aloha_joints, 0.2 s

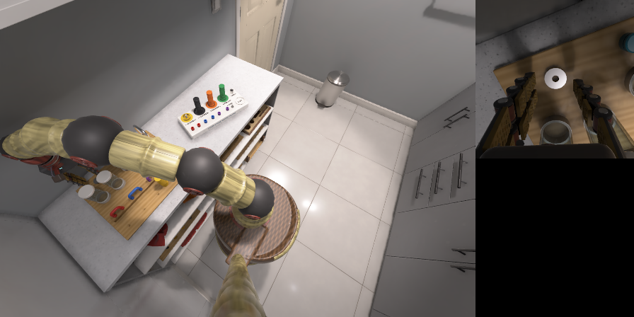R joints -23 42 19 55 0 64 41, 734 299 64, 0 0 -100, -32 -95 0, 52. Torso joints 174. Base. Camera 15 143 794, 25 -38 -89, -83 -55 1
[-0.401, 0.742, 0.328, 0.953, 0.000, 1.110, 0.724, 0.40, 0.174, 0.000, 0.000, 0.000]

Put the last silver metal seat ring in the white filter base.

[-0.399, 0.739, 0.329, 0.956, 0.000, 1.108, 0.722, 0.40, 0.174, 0.000, 0.000, 0.000]
